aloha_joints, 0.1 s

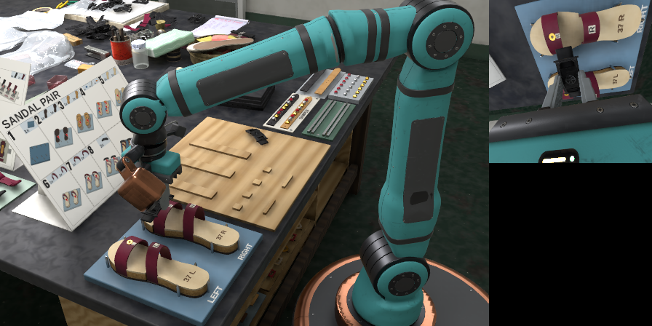R joints -33 -3 110 -1 73 -60, 532 299 143, 0 -1 -100, -100 -5 0, 27. Camera -9 988 805, 36 -75 -55, -90 -43 -1
[-0.570, -0.045, 1.912, -0.010, 1.274, -1.045, 0.25]

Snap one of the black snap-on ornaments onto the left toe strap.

[-0.632, 0.034, 1.844, -0.001, 1.263, -0.938, 0.00]
